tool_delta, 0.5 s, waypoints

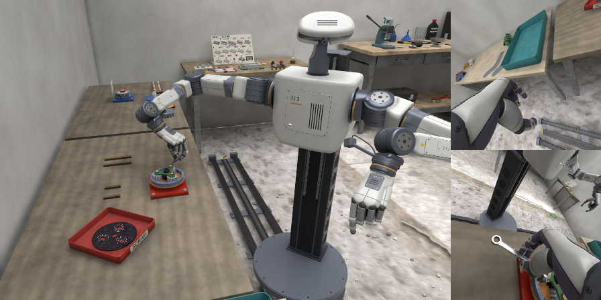R -199 634 1251, 5 100 1, 96 -4 -27, 8, tips 13 34 124, 24 57 126, 6 57 124, -10 43 56, -22 42 51. L 335 543 693, 0 100 0, 66 0 76, 32, tips 15 -14 124, 15 -79 126, 6 -43 74, -9 -40 66, -21 -39 60. Base. Camera 705, 0 44 90, 100 1 0

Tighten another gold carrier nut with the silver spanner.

R496501500500498500492t501520493i499492497m500492496r500500500l501500501 L500500500500500500501t500501500i500500500m500500500r500500500l500500500 B500500500
